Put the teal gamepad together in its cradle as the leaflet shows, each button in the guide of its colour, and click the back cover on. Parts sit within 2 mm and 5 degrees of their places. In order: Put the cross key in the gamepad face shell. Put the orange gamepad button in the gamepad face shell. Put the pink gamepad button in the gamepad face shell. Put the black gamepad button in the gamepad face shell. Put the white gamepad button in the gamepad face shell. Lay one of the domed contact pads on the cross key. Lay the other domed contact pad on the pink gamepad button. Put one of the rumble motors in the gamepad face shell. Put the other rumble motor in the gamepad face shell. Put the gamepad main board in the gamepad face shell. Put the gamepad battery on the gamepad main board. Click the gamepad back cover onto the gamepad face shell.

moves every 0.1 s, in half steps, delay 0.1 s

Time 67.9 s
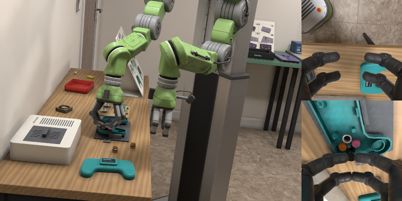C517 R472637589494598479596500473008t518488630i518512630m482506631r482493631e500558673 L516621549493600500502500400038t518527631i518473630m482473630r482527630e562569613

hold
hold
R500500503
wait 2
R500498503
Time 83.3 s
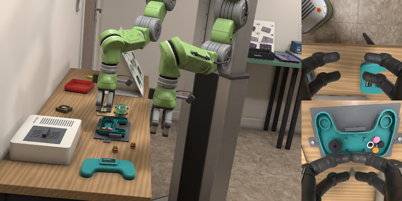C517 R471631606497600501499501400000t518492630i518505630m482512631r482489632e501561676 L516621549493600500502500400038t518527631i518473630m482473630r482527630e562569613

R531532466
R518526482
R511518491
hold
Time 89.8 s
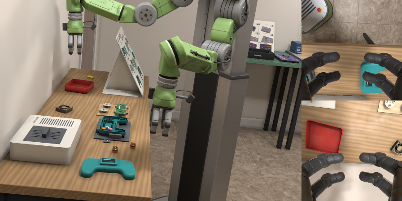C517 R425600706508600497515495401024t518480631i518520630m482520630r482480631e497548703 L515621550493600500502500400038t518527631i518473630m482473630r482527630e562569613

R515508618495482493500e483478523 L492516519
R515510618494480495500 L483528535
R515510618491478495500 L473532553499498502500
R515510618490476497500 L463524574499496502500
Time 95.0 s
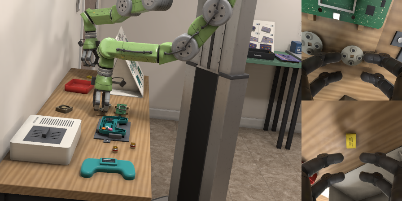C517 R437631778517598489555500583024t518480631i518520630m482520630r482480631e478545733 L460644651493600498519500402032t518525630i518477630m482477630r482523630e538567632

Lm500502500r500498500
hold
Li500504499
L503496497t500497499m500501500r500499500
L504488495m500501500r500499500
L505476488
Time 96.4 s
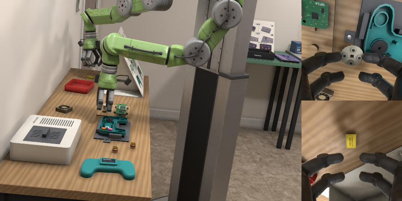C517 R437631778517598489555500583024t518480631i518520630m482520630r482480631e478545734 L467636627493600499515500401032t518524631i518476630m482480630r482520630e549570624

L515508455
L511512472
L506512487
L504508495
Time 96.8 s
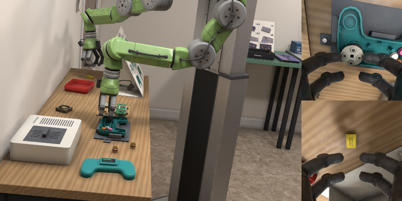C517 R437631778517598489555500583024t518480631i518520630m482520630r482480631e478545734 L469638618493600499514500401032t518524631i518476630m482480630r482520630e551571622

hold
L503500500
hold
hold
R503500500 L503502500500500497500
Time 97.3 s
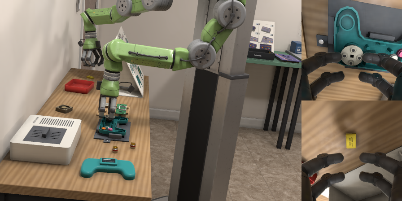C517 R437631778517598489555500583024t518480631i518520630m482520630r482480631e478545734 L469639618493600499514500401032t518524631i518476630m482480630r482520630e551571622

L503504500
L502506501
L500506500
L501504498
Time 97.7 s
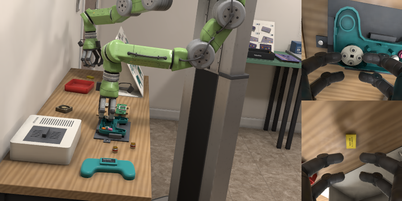C517 R437631778517598489555500583024t518480631i518520630m482520630r482480631e478545734 L469640618494600499514499401032t518524631i518476630m482480630r482520630e550570622

hold
L503500500
L503500500
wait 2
Lt500499500i500502500
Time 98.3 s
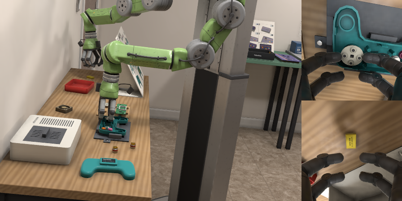C517 R437631778517598489555500583024t518480631i518520630m482520630r482480631e478545734 L469641618494600499514499401032t518524631i518477631m482480630r482520630e550570622

Lt500499500i500501500
Lt500501500i500499500m500499500r500501500
Lt500502500i500498500m500498500r500502500
Lt500503500i500497500m500497500r500503500
Lt500501500i500499500m500496501r500504501
hold
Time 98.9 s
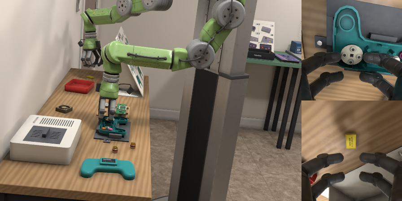C517 R437631778517598489555500583024t518480631i518520630m482520630r482480631e478545734 L469641618494600499514499401036t518526631i518475631m482478630r482522630e550570622

hold
hold
Lm500499500r500501500
hold
hold
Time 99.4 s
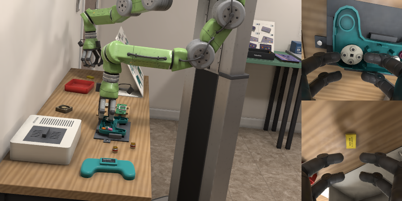C517 R437631778517598489555500583024t518480631i518520630m482520630r482480631e478545734 L469641618494600499514499401035t518526631i518475631m482475631r482525631e550570622

hold
L503492503
L502482507
L499474520500502500500
L496470536t500501500i500498500m500498500r500502500
L493478557500504500500
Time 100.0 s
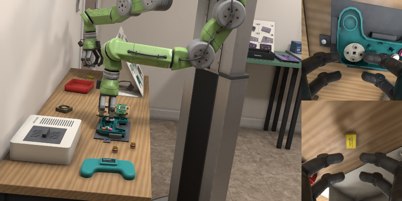C517 R437631778517598489555500583024t518480631i518520630m482520630r482480631e478545734 L468637621494600499513499401035t518526631i518475631m482475631r482525631e549570623

L492490574500506500500
L489496593500506500500
L487498605502506501500
L486500609502506501500
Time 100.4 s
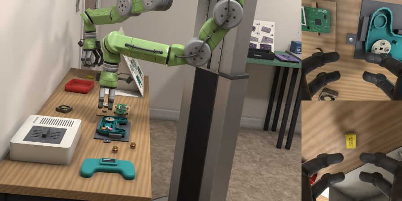C517 R437631778517598489555500583024t518480631i518520630m482520630r482480631e478545734 L466635639494600498509499400038t518527631i518473631m482473631r482527631e545569628

L487498607503508500500
L489496596502508501500
L491498582502506501500
L492500562
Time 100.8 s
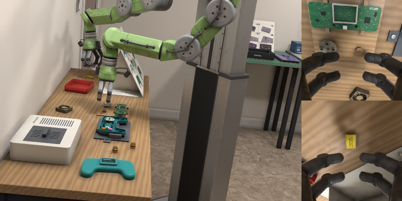C517 R437631778517598489555500583024t518480631i518520630m482520630r482480631e478545733 L463635660494600498504499400038t518527631i518473631m482473631r482527631e539566635

L495500543502502501500
L500502524502502501500
L502504510
hold
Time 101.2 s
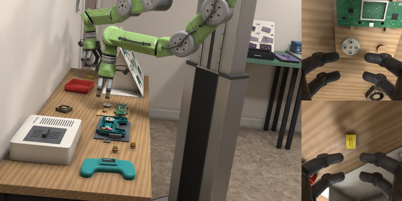C517 R437631778517598489555500583024t518480631i518520630m482520630r482480631e478545733 L462635669493600499503499400038t518527631i518473631m482473631r482527631e536565638

hold
hold
L503502500
L503508500
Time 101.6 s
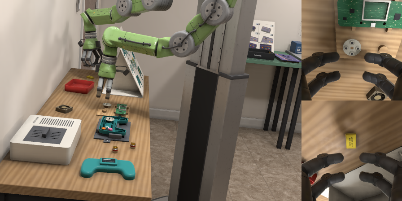C517 R437631778517598489555500583024t518480631i518520630m482520630r482480631e478545733 L462636669493600499503499400038t518527631i518473631m482473631r482527631e536565638

L503518500
L501524498502500501500
L501528498
L503528500
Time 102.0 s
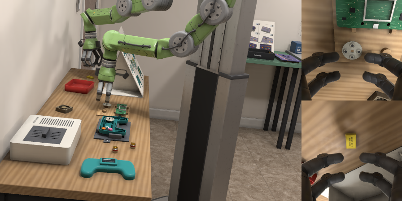C517 R437631778517598489555500583024t518480631i518520630m482520630r482480631e478545733 L461641669493600500503500400038t518527631i518473631m482473631r482527631e536565638

L503520500
L502510501
L503504500
hold
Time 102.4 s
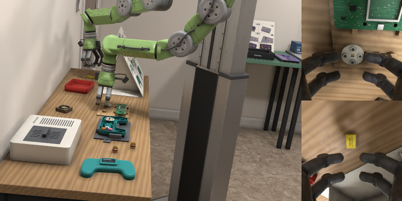C517 R437631778517598489555500583024t518480631i518520630m482520630r482480631e478545733 L462644669493600500503500400038t518527631i518473631m482473631r482527631e535565638

hold
hold
Lt500495500i500505500m500505500r500495500
hold
Lt500499500i500501500m500501500r500499500
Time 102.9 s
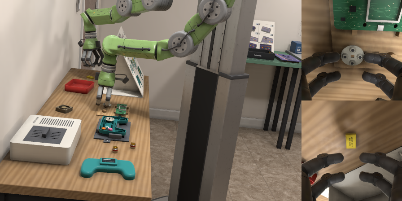C517 R437631778517598489555500583024t518480631i518520630m482520630r482480631e478545733 L462644669493600500503500400032t518524631i518475631m482476631r482524631e535565638

Lt500499499i500502499m500502499r500498499
hold
L501500498t500498499i500503499
Lm500502499r500498499
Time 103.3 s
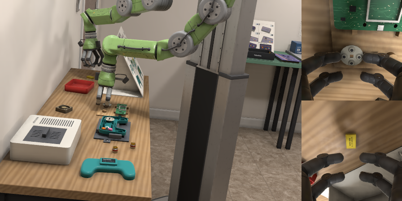C517 R437631778517598489555500583024t518480631i518520630m482520630r482480631e478545733 L461644669493600500503500400032t518523630i518476630m482478630r482522630e535565638

Lt500498500i500503499
Lm500501500r500499500
L501496498
L503488497
L503474487t500497499i500504499m500501500r500499500
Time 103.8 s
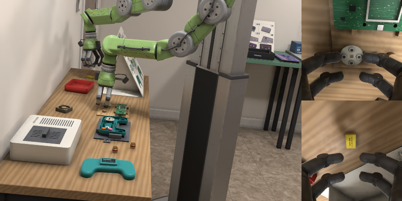C517 R437631778517598489555500583024t518480631i518520630m482520630r482480631e478545733 L461644669493600500503500400031t518523631i518476630m482479629r482521629e536565638

L506462471500502500500
L508460451
L509466434
L511478417
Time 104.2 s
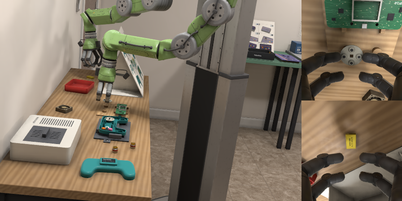C517 R437631778517598489555500583024t518480631i518520630m482520630r482480631e478545733 L462636661493600500502500400031t518523631i518476631m482480629r482520629e540567633

L511490401
L511498391
L514500388500502500500
L515500387
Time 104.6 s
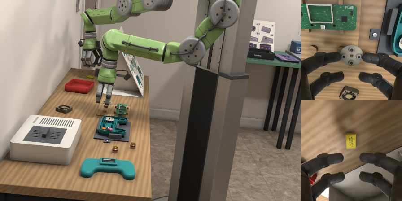C517 R437631778517598489555500583024t518480631i518520630m482520630r482480631e478545734 L464634640493600501502501400031t518523631i518476631m482480629r482520629e546569626

L515500387
L512498387498500499500
L513500390
L511502398498502499500
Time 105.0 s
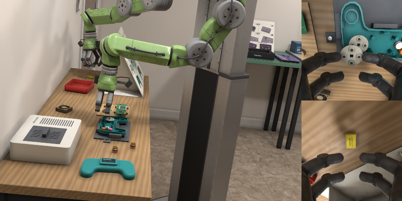C517 R437631778517598489555500583024t518480631i518520630m482520630r482480631e478545734 L467634616493600502501502400031t518523631i518476631m482480629r482520629e548569621

L510504411
L507508430
L508516451
L506520468
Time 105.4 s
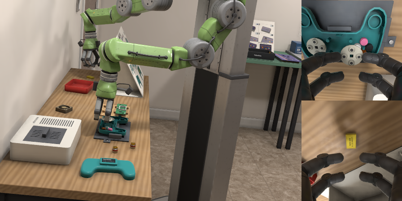C517 R437631778517598489555500583024t518480631i518520630m482520630r482480631e478545734 L468636599494600502500502400031t518523631i518476631m482480629r482520629e547569617

L503514484
L504508495
hold
L503500500
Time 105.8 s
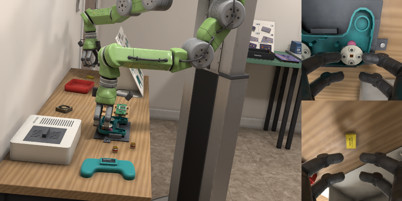C517 R437631778517598489555500583024t518480631i518520630m482520630r482480631e478545734 L469639596494600501500501400031t518523631i518476631m482480629r482520629e547569617

hold
hold
L501502498
L501504498497500500500
L503504500
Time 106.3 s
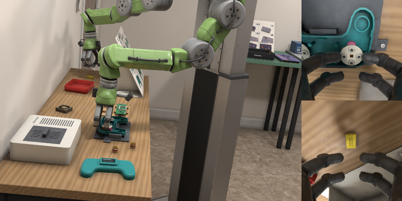C517 R437631778517598489555500583024t518480631i518520630m482520630r482480631e478545734 L469639595494600500500500400031t518523631i518476631m482480629r482520629e547569617

L504504501
L503504500
hold
hold
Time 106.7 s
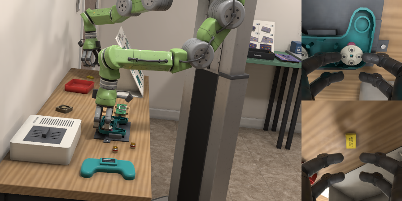C517 R437631778517598489555500583024t518480631i518520630m482520630r482480631e478545734 L469640595494600500500500400031t518523631i518476631m482480629r482520629e547569617

L503500500
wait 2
Lt500498499i500502500
L503500500t500500499i500501500
Lt500501500i500499500m500499500r500501500
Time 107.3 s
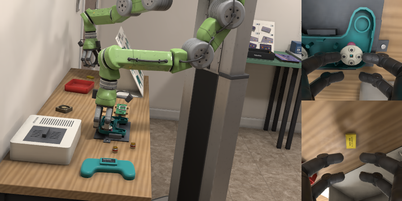C517 R437631778517598489555500583024t518480631i518520630m482520630r482480631e478545734 L469640595494600500500500400031t518523631i518476631m482480629r482520629e547569617

Lt500502500i500498500m500498500r500502500
Lt500503501i500497500m500497500r500503500
Li500499500m500496501r500504501
Lt500501500
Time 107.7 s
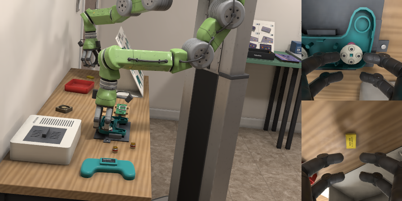C517 R437631778517598489555500583024t518480631i518520630m482520630r482480631e478545734 L469640596494600500500500400036t518525631i518474631m482477630r482523630e547569617

hold
hold
Lm500499500r500501500
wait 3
L504490498
L508480494500498500500
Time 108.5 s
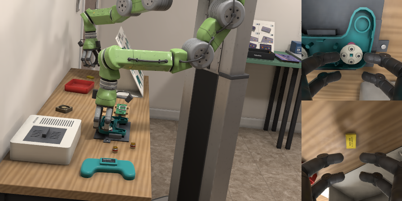C517 R437631778517598489555500583024t518480631i518520630m482520630r482480631e478545734 L469640596494600500500500400036t518526631i518474631m482475630r482525630e547569617

L521472481500496500500
L534470466500492500500t500497500i500503500m500503500r500497500
L552480452500488500500t500494500i500505500m500505500r500495500
L565492440500484500500t500495500i500505500
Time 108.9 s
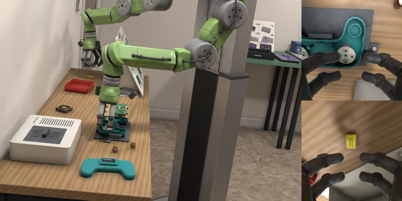C517 R437631778517598489555500583024t518480631i518520630m482520630r482480631e478545734 L474635590493600500504500400033t518524631i518475631m482476630r482524630e552570617

L571498432500482500500t500497500i500505500m500504500r500496500
L570500434500482500500t500498500
L559502443500484500500t500501499i500503498m500503499r500497499
L544502458498488499500t500501500i500501500m500501500r500499500
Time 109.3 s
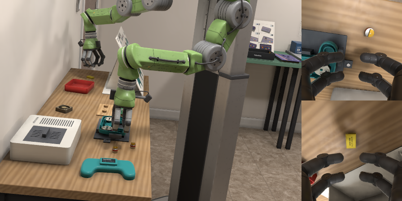C517 R437631778517598489555500583024t518480631i518520630m482520630r482480631e478545734 L488635577493600500517501401023t518520631i518481631m482481630r482519630e559571617

L528506477498494499500t500500499i500502500m500502500r500498500
L515508489t500498499i500503499m500502499r500498499
L507506495t500498500i500499500m500499500r500501500
L503502497t500499501m500499501r500501501
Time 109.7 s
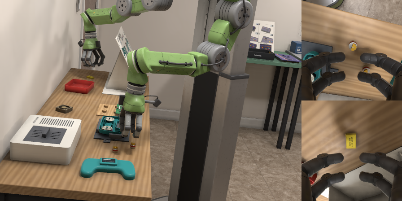C517 R437631778517598489555500583024t518480631i518520630m482520630r482480631e478545734 L493636572493600499521500402020t518519629i518483630m482483630r482517630e560571617

Li500498501
hold
L503500500500498500500
L504504501500494500500
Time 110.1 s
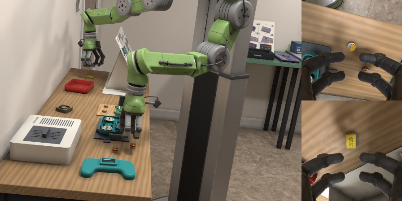C517 R437631778517598489555500583024t518480631i518520630m482520630r482480631e478545734 L493636572493600499521500402022t518519631i518481631m482481631r482519631e560571617

L504508501500490500500
L506518500499488502500
L504526498499488502500
L503530500
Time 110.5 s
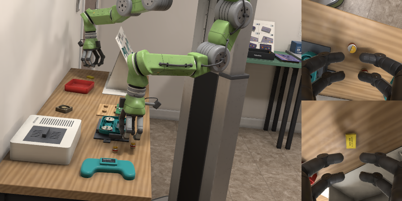C517 R437631778517598489555500583024t518480631i518520630m482520630r482480631e478545734 L493639572493600498528500404022t518519631i518481631m482481631r482519631e561571617

L503528500
L503520500
L503512500
hold
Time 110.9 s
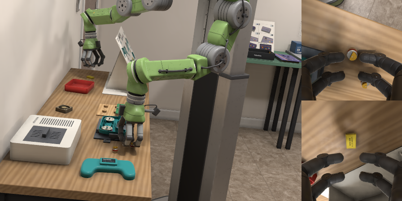C517 R437631778517598489555500583024t518480631i518520630m482520630r482480631e478545734 L493644572493600498530500405022t518519631i518481631m482481631r482519631e560572617

hold
hold
L502500501500510500500
L500500503500520500500t500497500i500503500m500503500r500497500
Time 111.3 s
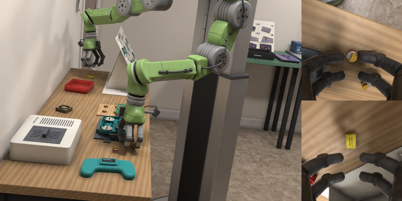C517 R437631778517598489555500583024t518480631i518520630m482520630r482480631e478545734 L493645572493600498527500404022t518519631i518481631m482481631r482519631e560572617

L500500503500516500500t500494500i500505500m500505500r500495500
Lt500495500i500505500m500505500r500495500
Lt500496500i500505500m500505500r500495500
Lt500502500i500501500m500505500r500495500
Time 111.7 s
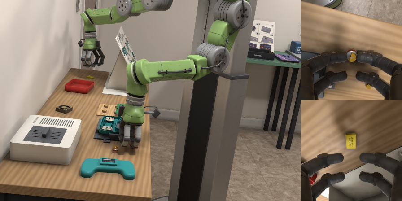C517 R437631778517598489555500583024t518480631i518520630m482520630r482480631e478545734 L493645572493600498520500402013t518514631i518485631m482486631r482514631e560572617

Lm500505500r500495500
Lm500505500r500495500
Lm500505500r500495500
Lt500499500
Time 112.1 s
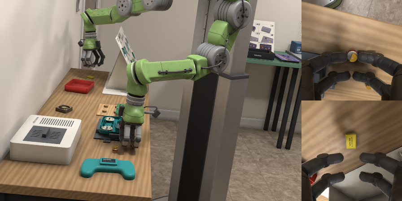C517 R437631778517598489555500583024t518480631i518520630m482520630r482480631e478545734 L493645572493600498520500402015t518516631i518485631m482492631r482508631e560572617

Lt500496499i500505498m500503498r500497498
Lt500495499i500506498m500504497r500496497
Lt500496498
hold
hold
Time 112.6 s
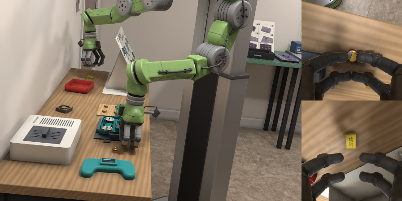C517 R437631778517598489555500583024t518480631i518520630m482520630r482480631e478545734 L493645572493600498520500402012t518514631i518486631m482494630r482506630e560572617

L503494500502502501500
L502484501502506501500
L496468507500514500500
L494454516500526500500
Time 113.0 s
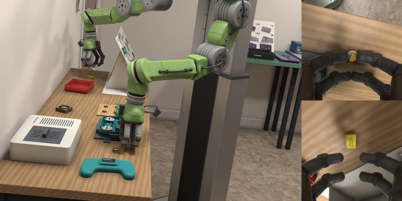C517 R437631778517598489555500583024t518480631i518520630m482520630r482480631e478545734 L493642573493600499517500401012t518514630i518486631m482494630r482506630e561572617

L490454523500540500500
L488460529500552500500
L484474537500564500500
L485488542500574500500
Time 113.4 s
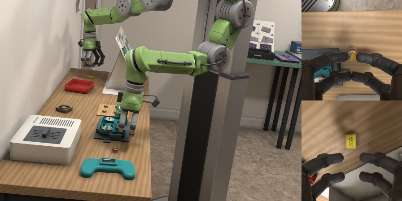C517 R437631778517598489555500583024t518480631i518520630m482520630r482480631e478545734 L490633578493600501485500401012t518514630i518486631m482494630r482506630e561570618

L484496544500580500500t500497499i500506497
L485498545503582500500
L486500544503580500500
L489500541502576501500
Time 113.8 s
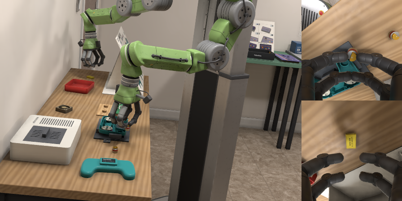C517 R437631778517598489555500583024t518480631i518520630m482520630r482480631e478545734 L487633588495600505433500426011t518514631i518487631m482494630r482506630e559570619

L491502535502568501500
L494506529500556500500
L496512520500542500500
L498518511502528501500
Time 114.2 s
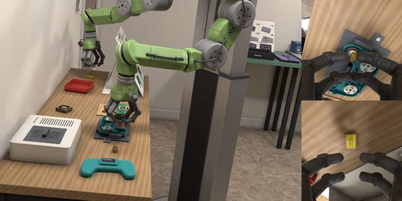C517 R437631778517598489555500583024t518480631i518520630m482520630r482480631e478545734 L484634595498600506407500464011t518514631i518487631m482494630r482506630e558569619

L500518506502516501500
L502512501
L503506503
hold
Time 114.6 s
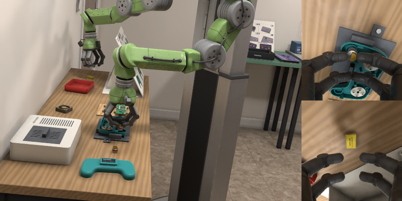C517 R437631778517598489555500583024t518480631i518520630m482520630r482480631e478545734 L484637596498600507403500474011t518514631i518487631m482494630r482506630e557569619

hold
hold
L504502498500502500500
hold
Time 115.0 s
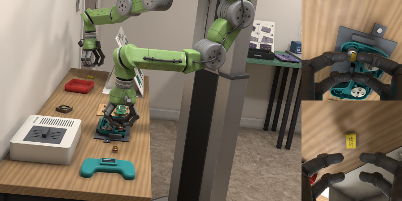C517 R437631778517598489555500583024t518480631i518520630m482520630r482480631e478545734 L484638597498600507403500475011t518514631i518487631m482494630r482506630e557570619

L504504498
hold
L503502500
L501502498
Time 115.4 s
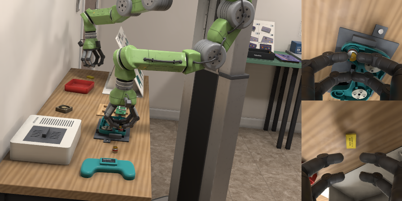C517 R437631778517598489555500583024t518480631i518520630m482520630r482480631e478545734 L484638596499600507403500475011t518514631i518487631m482494630r482506630e557570619

L503504500
L502504501
hold
L501500498
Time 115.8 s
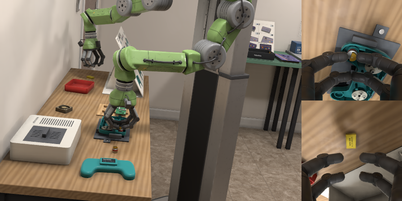C517 R437631778517598489555500583024t518480631i518520630m482520630r482480631e478545734 L484639597499600507403500475011t518514631i518487631m482494630r482506630e557570619

hold
hold
L503500500
L503502500
hold
